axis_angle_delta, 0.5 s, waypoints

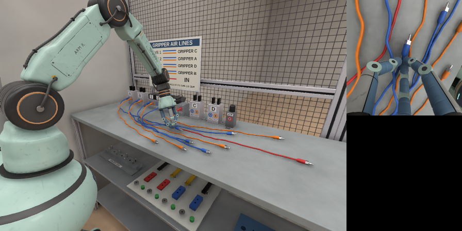R 478 -75 35, -9 -34 -94, -99 12 5, 0, tips 0 -14 147, 7 1 149, -3 2 148. Base. Camera -121 -554 366, 74 58 -34, 61 -79 -2

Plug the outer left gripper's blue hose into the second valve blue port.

position: -0.2 0.0 0.3; rotation: 0.01 0.17 0.99 0.5; gripper: 1.0; thumb: 0.0 1.4 -0.7; index: -2.4 -1.1 -1.6; middle: 1.9 -1.1 -1.4
